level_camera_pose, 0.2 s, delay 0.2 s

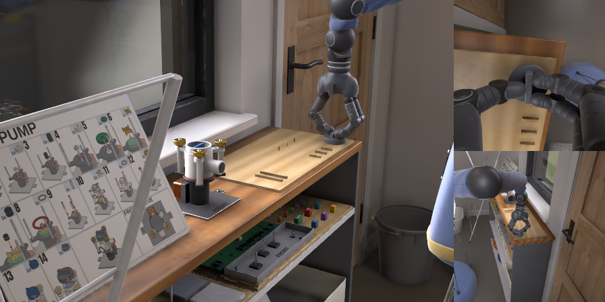R 297 538 1762, 0 100 0, 86 0 -50, 6, tips 0 -16 158, 15 13 160, -15 13 160. Camera 1427, 0 32 95, 100 0 0
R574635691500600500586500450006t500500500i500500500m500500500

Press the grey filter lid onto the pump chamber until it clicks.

R574634691500600500586500450000t500507496i500494497m500494497
